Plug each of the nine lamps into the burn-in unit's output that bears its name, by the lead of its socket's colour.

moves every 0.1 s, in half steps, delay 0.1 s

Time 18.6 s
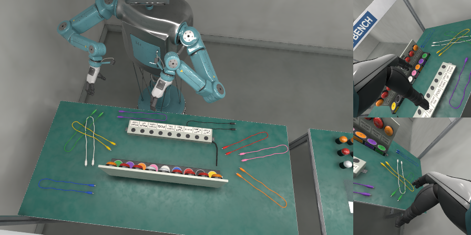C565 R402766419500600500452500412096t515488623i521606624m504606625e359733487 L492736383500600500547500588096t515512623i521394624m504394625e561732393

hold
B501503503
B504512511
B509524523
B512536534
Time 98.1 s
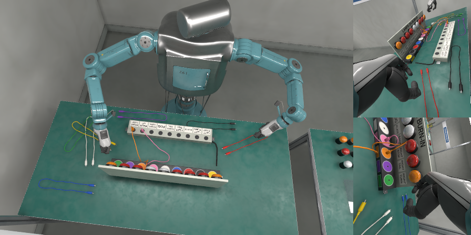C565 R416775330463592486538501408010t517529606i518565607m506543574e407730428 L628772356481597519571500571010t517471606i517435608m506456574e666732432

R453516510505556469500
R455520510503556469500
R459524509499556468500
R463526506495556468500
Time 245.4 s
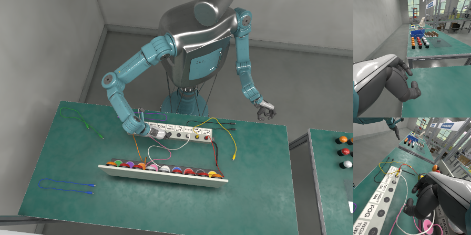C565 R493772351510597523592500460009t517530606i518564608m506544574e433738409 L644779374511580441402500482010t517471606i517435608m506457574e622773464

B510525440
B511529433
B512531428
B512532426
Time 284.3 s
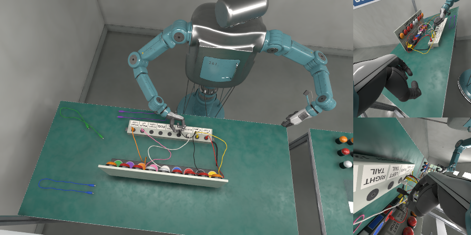C565 R522794360522546414595508529000t519540607i519552608m507545562e458753455 L668772373482597518571500570010t518471606i518436607m507456575e707734449

R499506504506498513500
R497510507507498515500
R497510507506500513500
R499510504504500510500e492488491
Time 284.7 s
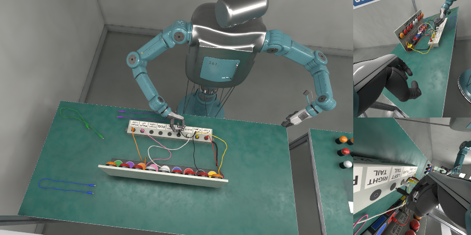C565 R521795361519551416594515530000t519540607i519552608m507545562e457750453 L668772373482597518571500570010t518471606i518436607m507456575e707734449

R500510502
R500510500
R500510500
R500512498
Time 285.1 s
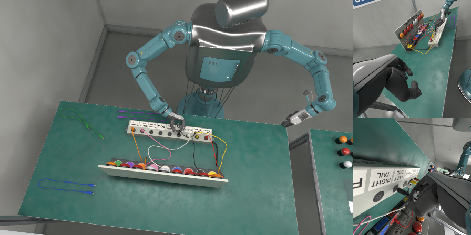C565 R521797361518552416594517530000t519540607i519552608m507545562e456750452 L668772373482597518571500570010t518471606i518436607m507456575e707734449

R501516496t501516489i503486490
R501518496t502518487i504484488
R500522498t502521485i504482486
R498526502t503523483i505480484
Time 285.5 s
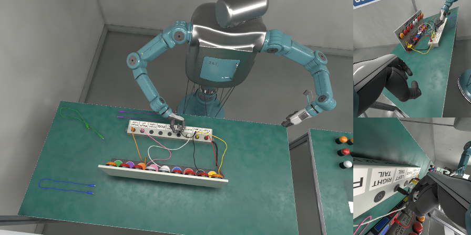C565 R521798360518551416594517530000t519540607i519552608m507545562e457751452 L669772373482597518571500570010t518471606i518436607m507456575e707734449

R498530502t503525481i505478482
R500528500t503525479i505477481
R500532502t503525480
hold
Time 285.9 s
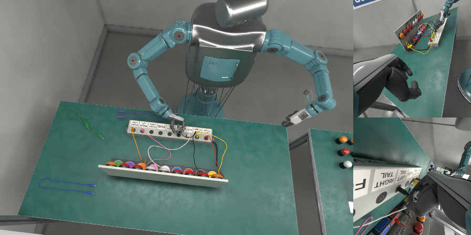C565 R521799360518550415594517530000t519540607i519552608m507545562e458752452 L668772373482597518571500570010t518471606i518436607m507456575e707734449

hold
R498516502502500500500i505478482
R500504500500500500500t502518487i504485488m500500502
R500500500t500503495i501500496m500499507
R498500502t499491499i499511500
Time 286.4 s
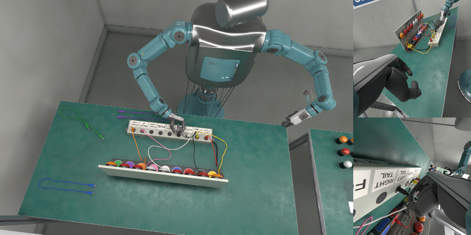C565 R521799360518551416594517530000t519540607i519552608m507545563e457751452 L668772373482597518571500570010t518471606i518436607m507456575e707734449

R488492514t498488500i498513500m500499509
R472482525500502500500t498487502i498512501
R448476519506518501500t499494501i499505501
R432474504512534500500t500499500i500500501
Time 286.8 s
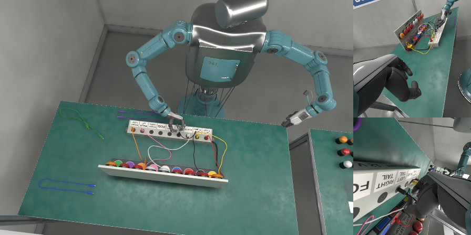C565 R517797364516551416594517528011t517529607i517566607m507544573e453747456 L668772373482597518571500570010t518471606i518436607m507456575e707734449

R427476490518546499500
R428478482522554496500i500499500
R431480477525558494500
R433482475525558492500
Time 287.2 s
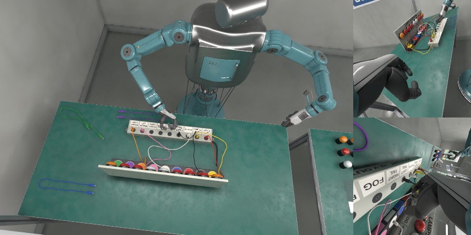C565 R501792361489562422599514497010t517529606i518565608m507544574e450740458 L668772373482597518571500570010t518471606i518436607m507456575e707734449

R436486472524558488500
R438486472524560486500
R439486476523560482500
R440484480523558480500
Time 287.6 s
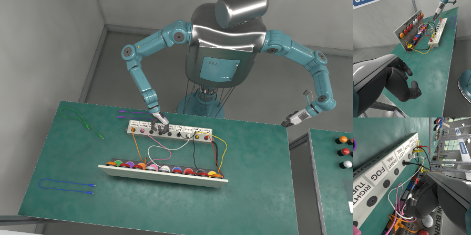C565 R487790357467576445591510459010t518529606i517565608m507544574e452744456 L668772373482597518571500570010t518471606i518436607m507456575e707734449

R439484486520556476500
R439484490520556474500
R441484498518556473500
R442484504515556471500
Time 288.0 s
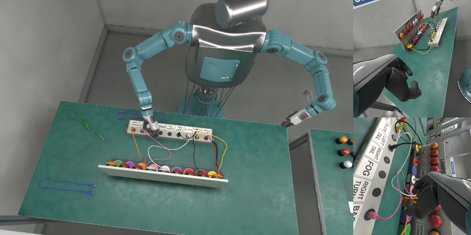C565 R474787355464589472568504427010t518529606i517565608m507544574e452744453 L668772373482597518571500570010t518471606i518436607m507456575e707734449

R441484512513554469500
R443484520511554468500
R448484527508554466500e490492526
R451484535506554466500
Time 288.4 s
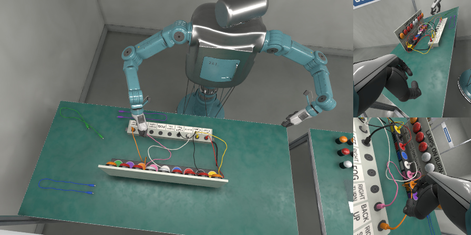C565 R462784359479597492535500406010t518529606i517565608m507544574e451742456 L668772373482597518571500570010t518471606i518436607m507456575e707734449

R456484542504554465500
R459484547500554465500
R464486551498554466500
R471486554496554464500e503502566
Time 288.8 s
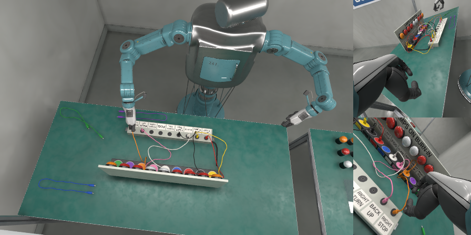C565 R453780370505600497491498400010t518529606i517565608m507544574e448738467 L668772373481597518571500570010t518471606i518436607m507456575e707734449

R473488557492554465500e518526572
R472488562490554467500e533544576
R472488564486552468500
R472486564485552470500
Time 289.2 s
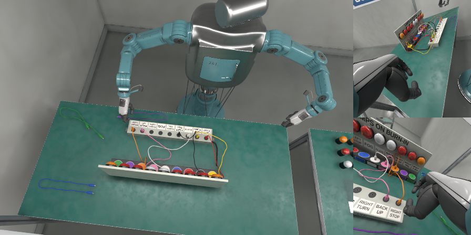C565 R449777380524596486457498410010t518529606i517565608m507544574e454746482 L668772373481597518571500570010t518471606i518436607m507456575e707734449

R471486568483552472500
R471486568481552475500
R475488565482546479500
R477490557483540483500
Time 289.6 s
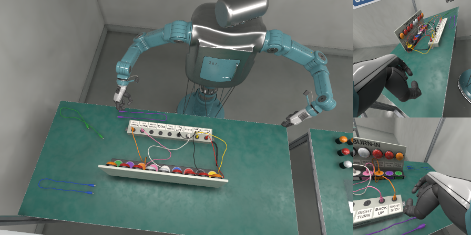C565 R444774393533587462427498432010t517529606i517565608m507544574e468756496 L668772373481597518571500570010t518471606i518436607m507456575e707734449

R483492543488530488500
R487494531492520491500
R492496515495510495500
hold
